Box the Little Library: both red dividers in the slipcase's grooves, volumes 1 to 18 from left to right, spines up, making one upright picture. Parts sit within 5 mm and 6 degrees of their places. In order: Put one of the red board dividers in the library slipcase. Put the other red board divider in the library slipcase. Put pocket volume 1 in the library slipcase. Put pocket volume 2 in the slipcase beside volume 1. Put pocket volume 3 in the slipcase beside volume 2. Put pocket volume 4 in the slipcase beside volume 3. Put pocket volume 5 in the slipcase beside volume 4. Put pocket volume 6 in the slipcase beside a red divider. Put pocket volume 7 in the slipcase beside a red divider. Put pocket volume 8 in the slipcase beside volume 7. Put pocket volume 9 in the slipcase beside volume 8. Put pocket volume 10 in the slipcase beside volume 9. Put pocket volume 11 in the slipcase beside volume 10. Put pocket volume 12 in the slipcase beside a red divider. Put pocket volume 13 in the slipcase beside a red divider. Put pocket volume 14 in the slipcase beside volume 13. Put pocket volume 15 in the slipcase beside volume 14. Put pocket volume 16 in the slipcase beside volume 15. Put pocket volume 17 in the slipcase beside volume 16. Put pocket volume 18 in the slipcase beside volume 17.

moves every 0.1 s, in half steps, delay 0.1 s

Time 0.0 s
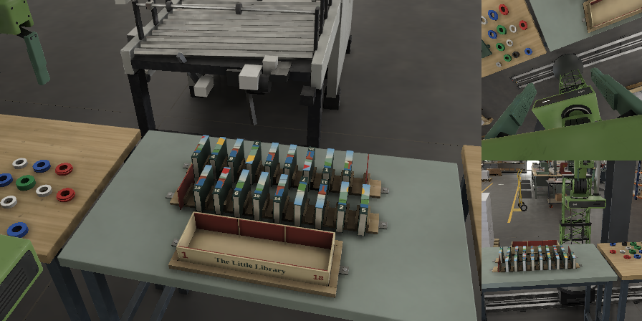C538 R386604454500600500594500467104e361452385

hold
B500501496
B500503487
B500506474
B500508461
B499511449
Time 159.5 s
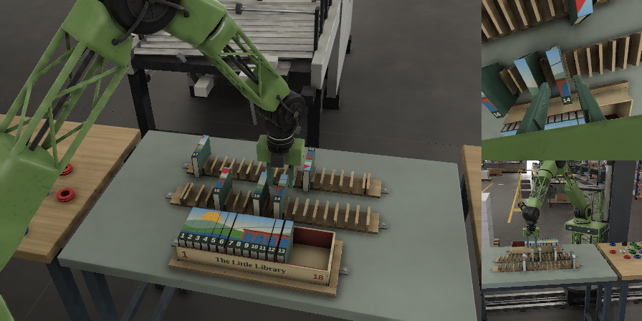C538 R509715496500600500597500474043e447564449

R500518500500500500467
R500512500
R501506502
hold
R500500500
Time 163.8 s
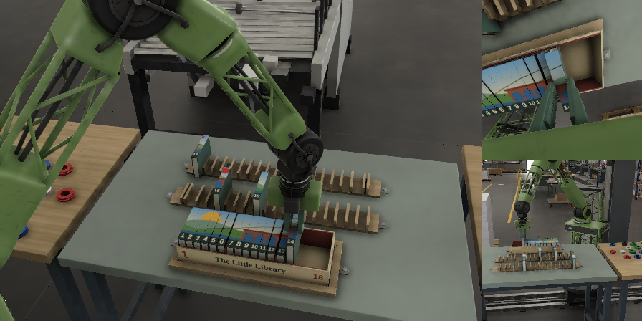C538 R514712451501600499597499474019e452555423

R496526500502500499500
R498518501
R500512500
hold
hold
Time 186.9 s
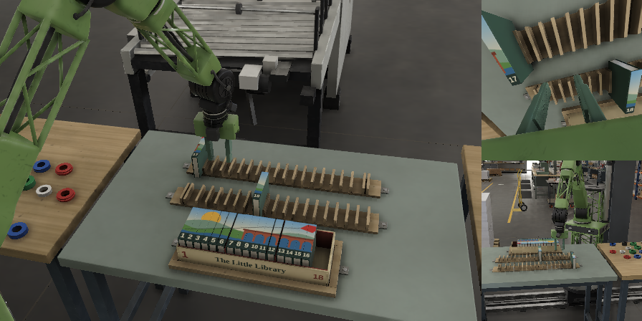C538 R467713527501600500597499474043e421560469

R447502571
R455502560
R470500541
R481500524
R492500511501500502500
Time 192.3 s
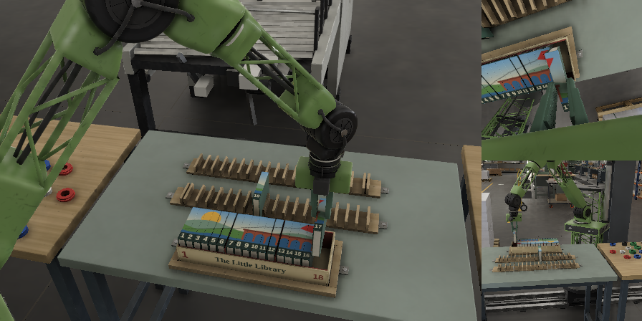C538 R529697448498600493597500474019e452554419

hold
hold
R500510500
R502520499
R502528499
R500528500
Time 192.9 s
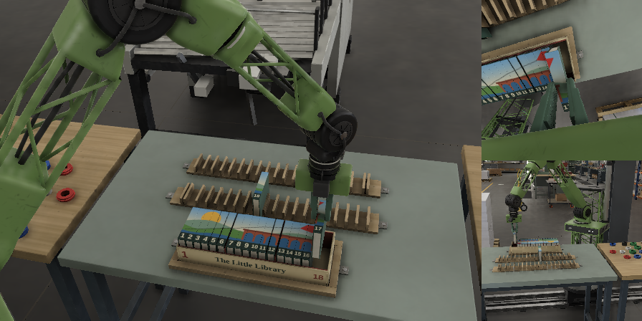C538 R529699448498600493597500474019e454555420

R500528504
R500526504
R498526501504500500500
R496528497508500498500
R495532496508500498500
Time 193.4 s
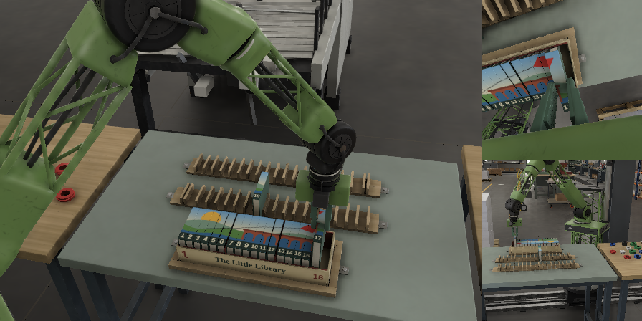C538 R529707448499600494597500474019e457559421

R493534499508500498500
R495532498
R497528499
R497522499
R497512499501500502500
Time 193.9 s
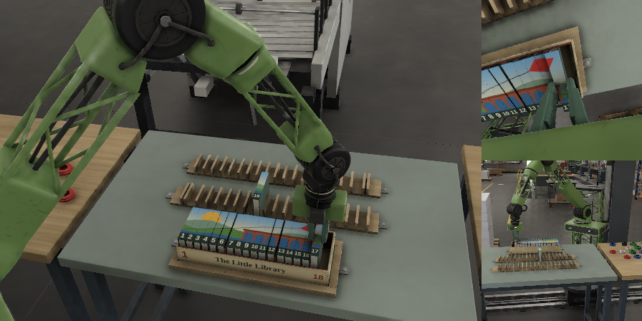C538 R527716448501600499597499474019e461562421

hold
hold
hold
R498498501501500502510
R498498501501500502506
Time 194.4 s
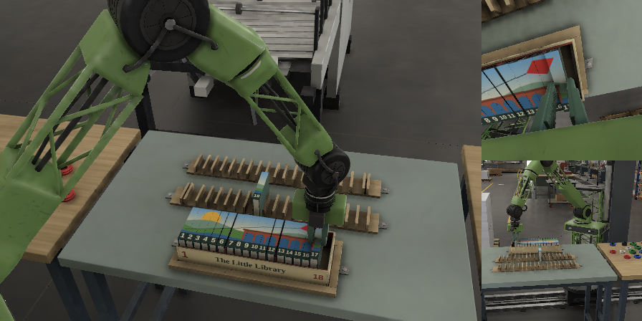C538 R527718448501600500597499474019e462563421

hold
R500500500500500500500
hold
R500498500
R500486500
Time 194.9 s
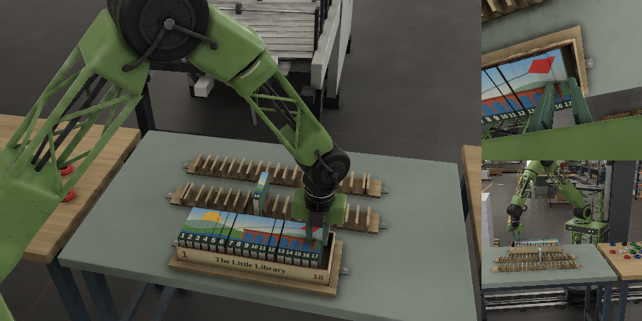C538 R527717448500600500597500475025e461563421

R499474503500500500518
R490474515
R479482534
R465490557
R454498575
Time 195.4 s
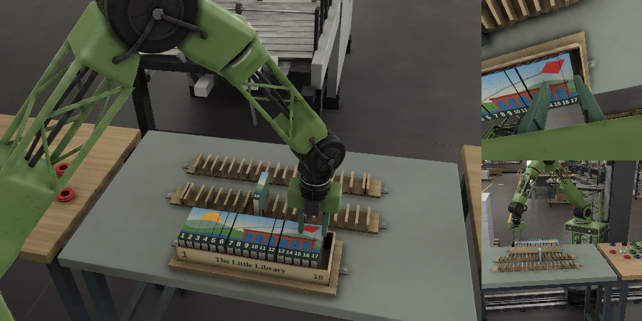C538 R524712453500600500597500474043e458559422

R450502584
R449502586
R447500587
R447502587
R446502586
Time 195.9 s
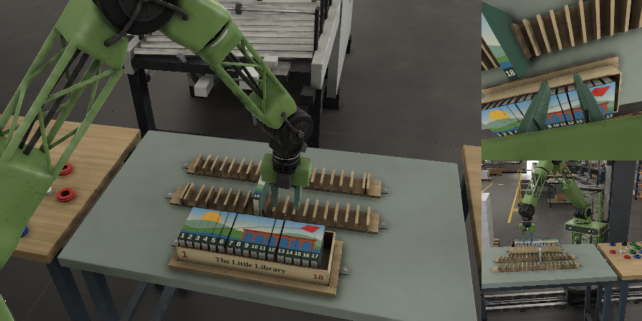C538 R510712477500600500597500474043e449559437

R449502582
R456502574
R462502561
R473500542
R484500525
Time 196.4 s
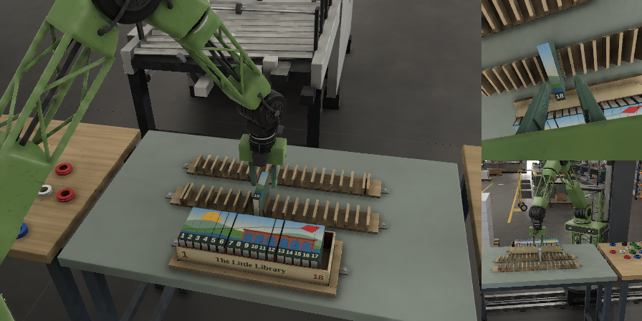C538 R498713497500600500597500474043e441560450

hold
R499502503
hold
R500500500
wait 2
R500510500
R500522500
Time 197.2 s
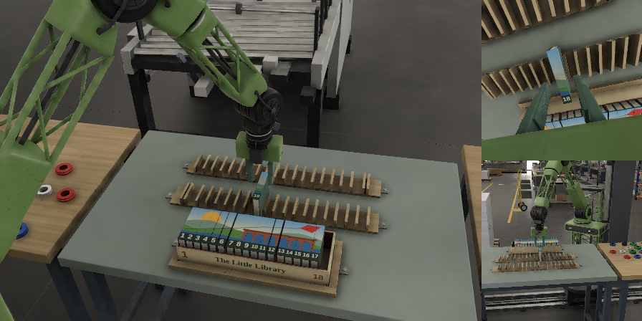C538 R496713499500600500597500475043e440560452

R499524503
R498520501500500500467
R500512500
hold
R500500500
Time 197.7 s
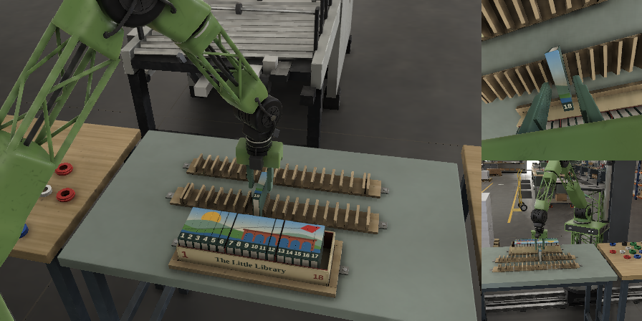C538 R496718499500600500597500475035e442563454

hold
hold
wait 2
R500498500
R500486500
R500466500
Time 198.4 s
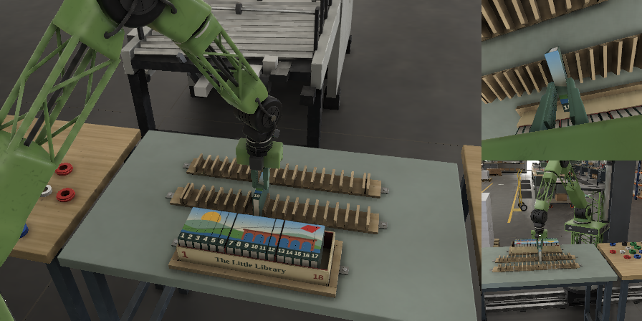C538 R496718499500600500597500475019e442563454

R500436500
R500414500
R503406496
R508414489
R523440467498500501500
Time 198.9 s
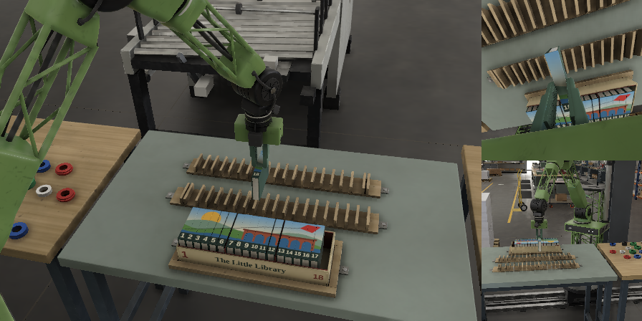C538 R497697499500600500597500475019e435554447

R540468444
R555488425496500502500
R561496415
R562500412496500500500
R562500412
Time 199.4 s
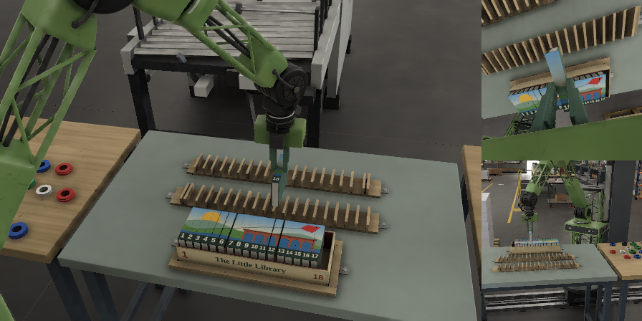C538 R510691480499600498597501474019e438550436

R562500412496500500500
R562500412496500500500
R563500414
R559502419496500500500
R546512434
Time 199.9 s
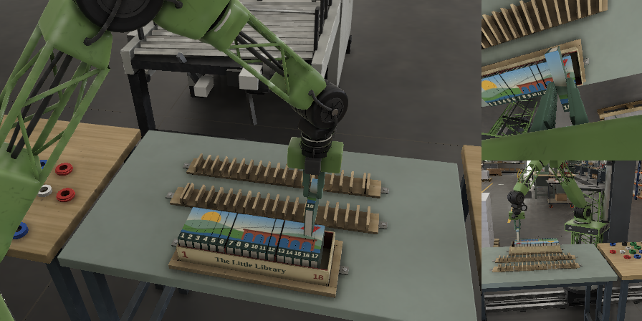C538 R527691455498600495597500475019e448552423

R535522454
R520526473
R506524490
hold
R500502500
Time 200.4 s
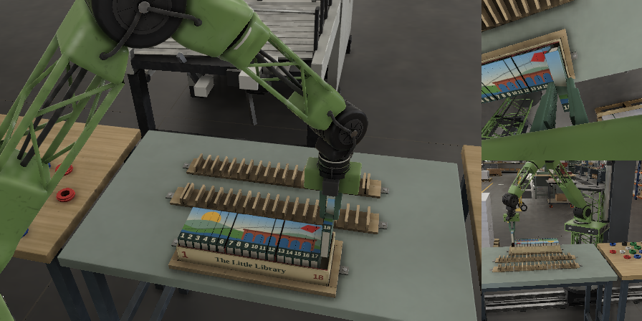C538 R533697446498600494597500475019e455556418

hold
hold
hold
R502504499
R502512499
R498518501
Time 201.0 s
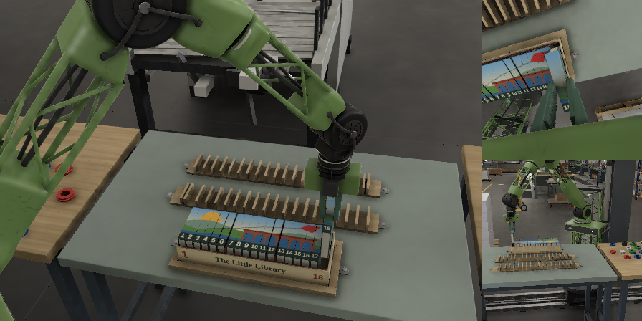C538 R533697446498600494597500475019e455556418

R496520502
R496520500
R497520499
R499520503
R500522504
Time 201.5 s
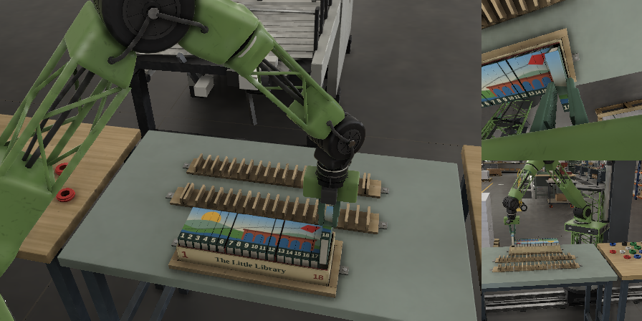C538 R532703447498600494597500475019e457558420

R501526502502500499500
R501528497506500499500
R500532496508500498500
R500534496508500498500
R498532496506500499500
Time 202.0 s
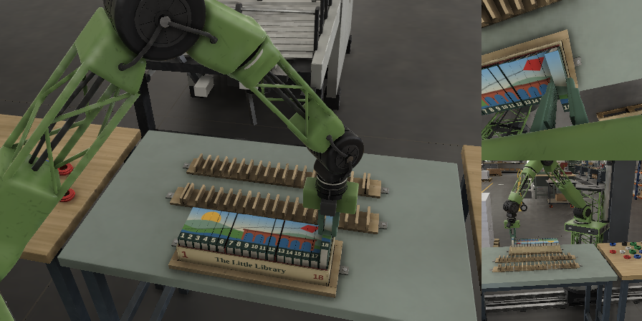C538 R533711447500600497597500475019e461562420

R499528498
R500518500
R500512500
hold
hold
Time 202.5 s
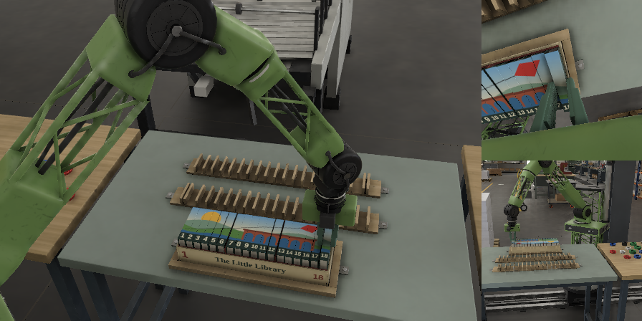C538 R532717446500600500597500475019e464565420

hold
R498498501500500500510
R498498501500500500506
R500498500
hold
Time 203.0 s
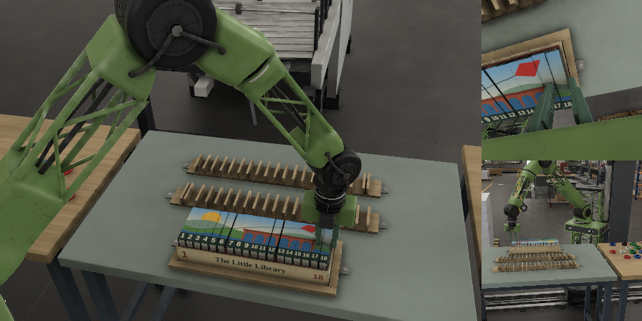C538 R532717446500600500597500475025e464564420

hold
R500498500
R500486500
R500468500500500500526
R500442500
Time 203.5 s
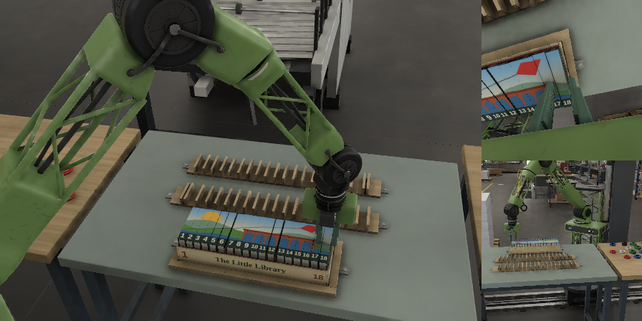C538 R532715446500600500597500475025e463564419

R501420502
R500416500
R500428500
R500450500
R500468500
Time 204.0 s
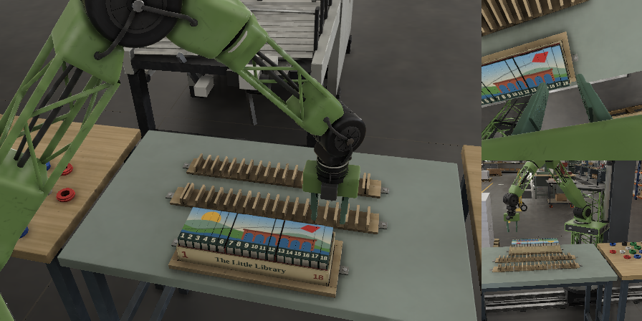C538 R532695446500600500597500475051e454554416

R500488500
R500498500
R500500500
hold
hold
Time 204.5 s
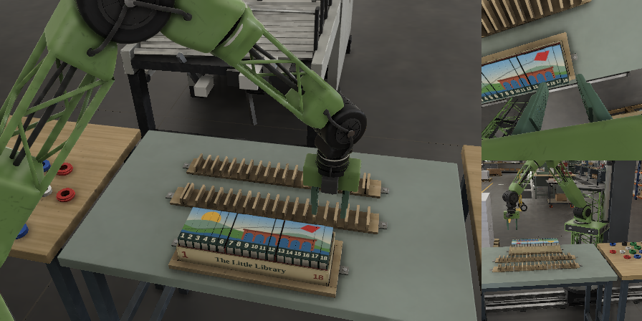C538 R532693446500600500597500475051e452552415

hold
hold
hold
hold
hold
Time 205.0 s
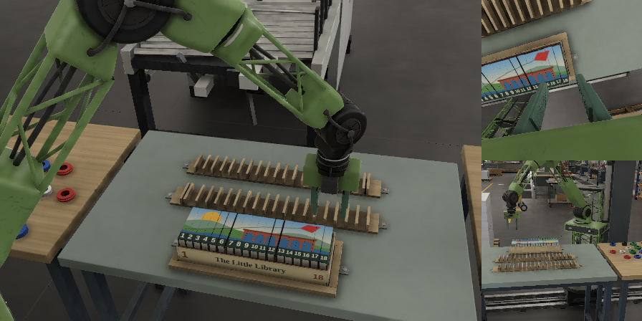C538 R532693446500600500597500475051e452552415

done
